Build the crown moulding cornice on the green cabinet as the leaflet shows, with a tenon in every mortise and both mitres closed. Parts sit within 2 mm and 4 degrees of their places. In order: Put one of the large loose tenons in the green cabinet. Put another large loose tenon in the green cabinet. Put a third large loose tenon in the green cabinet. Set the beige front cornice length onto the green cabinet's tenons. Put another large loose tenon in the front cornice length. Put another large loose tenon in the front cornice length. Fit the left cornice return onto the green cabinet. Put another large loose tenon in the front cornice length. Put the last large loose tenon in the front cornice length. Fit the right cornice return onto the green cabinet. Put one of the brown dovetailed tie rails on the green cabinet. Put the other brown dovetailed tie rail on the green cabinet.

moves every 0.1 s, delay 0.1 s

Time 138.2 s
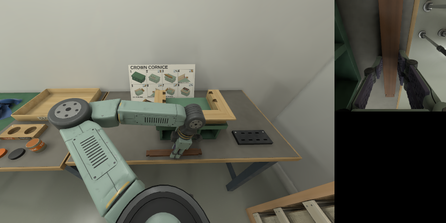C543 R515631321478598499504500400029e440562309

hold
R501486497
R502471494
R504459489
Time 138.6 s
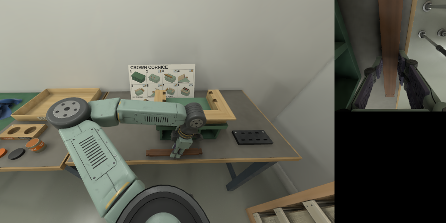C543 R516628320478598500504500400029e440561309

R504455485
R505453483
R506450482
R508448483
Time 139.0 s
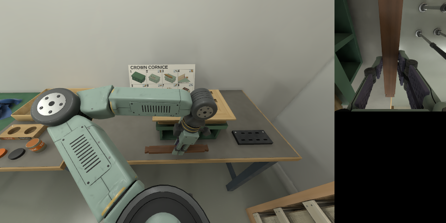C543 R518609314479598500504501400029e440551306

R508447488
R509450501
R511451515
R511460530
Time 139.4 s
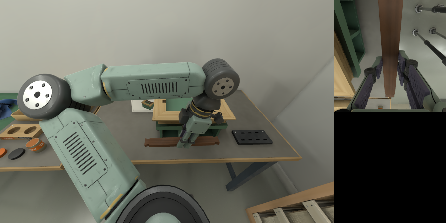C543 R521588312479598500504501400029e444541305

R511468542
R510479549500501500500
R509485553
R508490555
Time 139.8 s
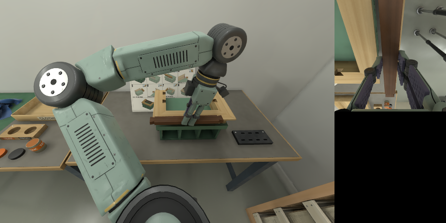C543 R525576329479598498503499400029e452536309

R508493555
R508495554
R508496556
R508497557
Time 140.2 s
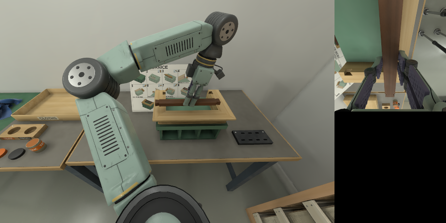C543 R529572351479598498503499400029e461537316

R508499557
R509504553
R510508550502501500500
R510514542
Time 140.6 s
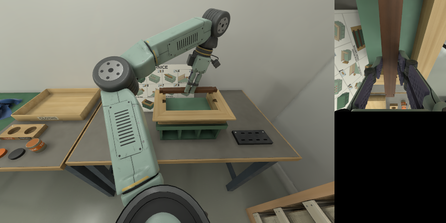C543 R532573373479598498503499400029e473539324

R508519531
R505521518
R502520509
R500513503
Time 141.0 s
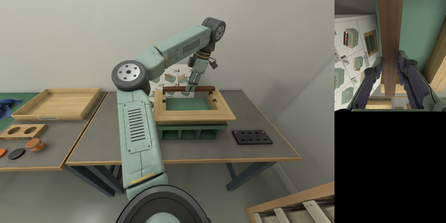C543 R535580384479598499502500400029e481543328

R499505501
hold
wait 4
R500502500
R499504500500500501500
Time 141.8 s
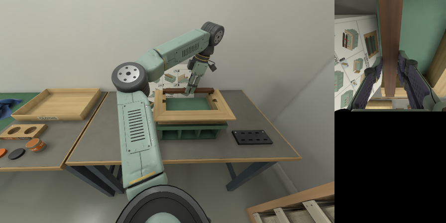C543 R535582384479598500502500400029e480544329

R499505500
R500504500
R500503500
R500502500
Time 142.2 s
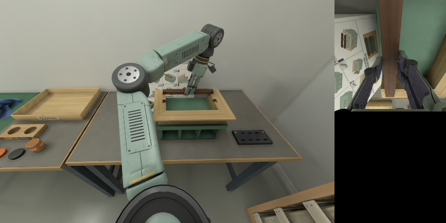C543 R535584384478597500502500400029e480545329

R500501500
hold
R500500500
hold
R500500500
R500502500
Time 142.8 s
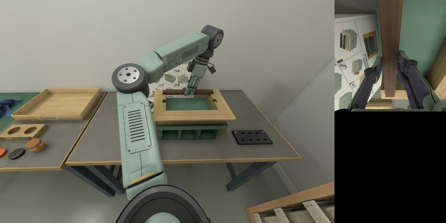C543 R535585384478598500502500400029e480545329

R500504500
R500504500
R500504500
R500504500
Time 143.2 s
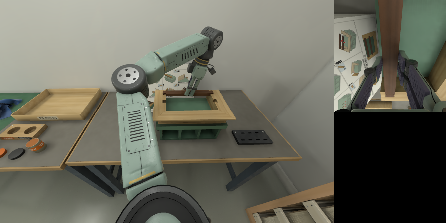C543 R535586384478598500502500400029e479546329

R500505500
R500505500
R500504500
R500503500
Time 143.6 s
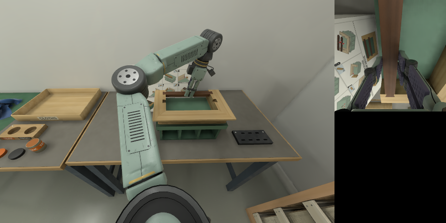C543 R535588384478598500502500400029e479547330

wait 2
R500501500
R500501500500500500513
hold
R500500500
hold
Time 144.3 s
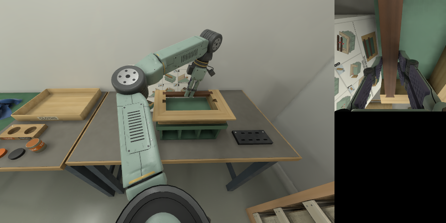C543 R535588384478598500502500400034e479547330

hold
hold
R502488501
R505476501501499499500
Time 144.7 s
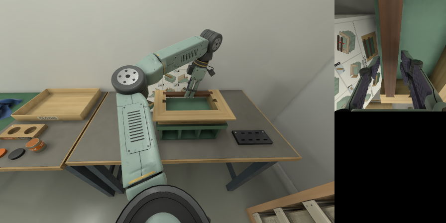C543 R535587385478598500502500400042e479546329

R514468504505495496500
R523471507510491492500
R533476511512486490500
R539483512512483489500
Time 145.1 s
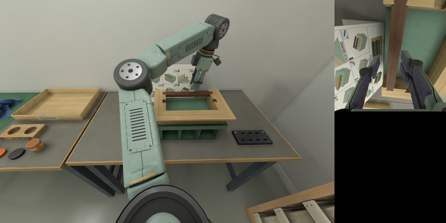C543 R542576387485599507512509401042e482542329

R546492513510480489500
R550501513508479490506
R553507514506479490500
R553510514505478491500
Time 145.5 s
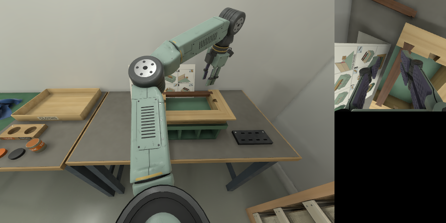C543 R561573392496598517541517410044e492540330

R553513513503478492500
R553516513503478492500
R551519514502477492500
R548521515502476492500
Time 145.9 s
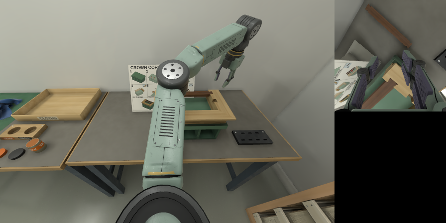C543 R582578398501598521569514429048e510543332

R542524515501476492500
R535528515501476492500
R523534515500475493500
R511538516500475495500
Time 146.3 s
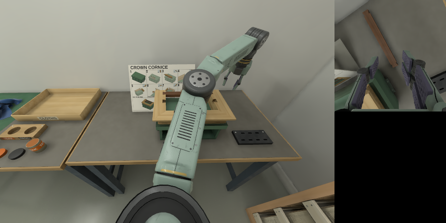C543 R599590404504597522592505460048e532552331

R495544516500476497500
R485547515499478497500
R481544513499482498500
R483539510499485499500
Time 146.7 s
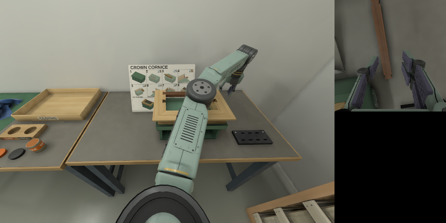C543 R595608410501598522600501491048e531561333

R489532507500490499500
R493525505500494499500
R497514503
hold
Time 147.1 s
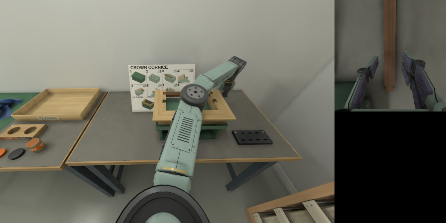C543 R592619412500598521600500501048e529565335

hold
hold
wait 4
Re501491498
Re502486497
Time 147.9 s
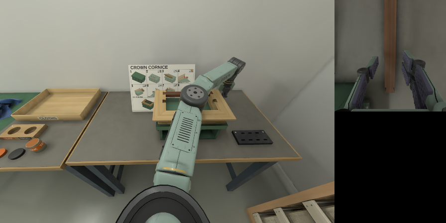C543 R592619413500598522600500501048e529566335

Re503484496
Re504486496
Re504487496
Re505486495
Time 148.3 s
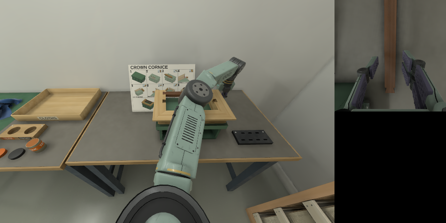C543 R592619413500598522600500501048e530560334

Re506487495
hold
Re503494497
hold
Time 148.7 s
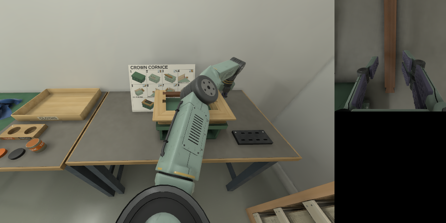C543 R592619413500598522600500501048e532555332

hold
hold
hold
R500510501
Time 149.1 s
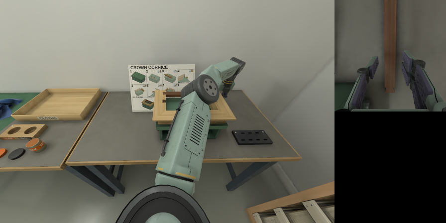C543 R592619413500598522600500501048e532554332

R500519501e498513505
R499525502500500501500e498517505
R499524503
R500519503
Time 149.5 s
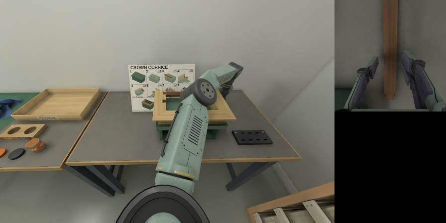C543 R592626413499598521600501501048e532558333

R500514501
R500508500
hold
hold
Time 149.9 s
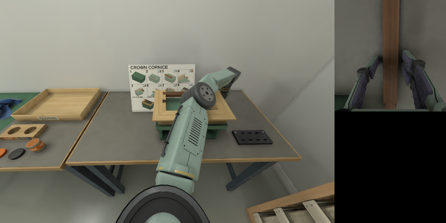C543 R592631414499598522600501501048e532562333

R500500500500500500460
R500500500500500500460
R500500500500500500460
R500500500
hold
R500500500500500500460
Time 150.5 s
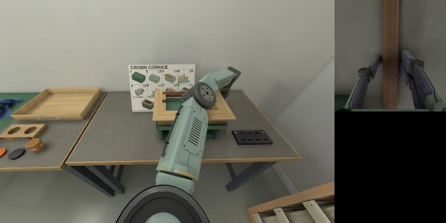C543 R592631414499598522600501501042e532562333

R500500500500500500465
hold
hold
hold
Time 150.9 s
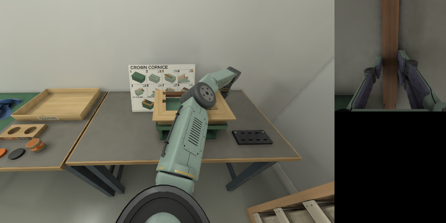C543 R592631414499598522600501501029e532562333

hold
hold
R501487499
R503472497500501500500
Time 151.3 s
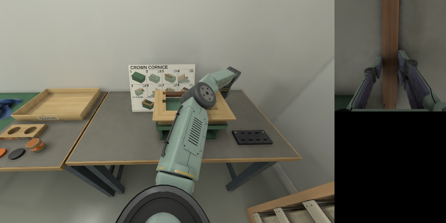C543 R592631414499598522600501501029e532561333

R507458492500502500500
R511455487500504500500
R514451484499505500500
R515449482499506501500
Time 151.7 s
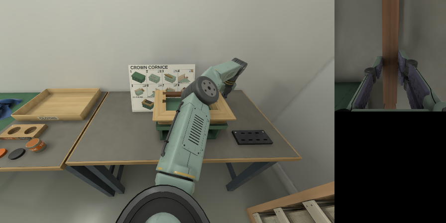C543 R595615410500598522600500497029e533552331

R516446480499507501500
R513447478499508501500
R504448476498512501500
R492452474498517501500e475478499
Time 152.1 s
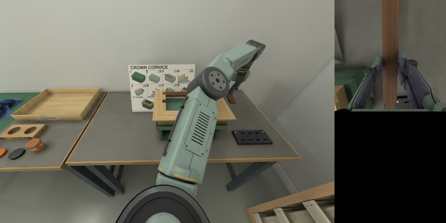C543 R601593402501598520599501486029e535542326

R476459473497521501500e453483506
R463468475497524501500e440491510
R454478476497526500500e434500512
R449485477497527500500e432510510
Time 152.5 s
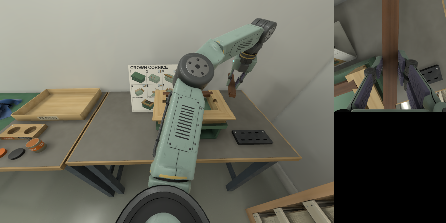C543 R593578392505598517592502461029e519537328

R445491480498527500500e434512505
R444495482498526500500
R443498482499526500500
R443499481499526499500
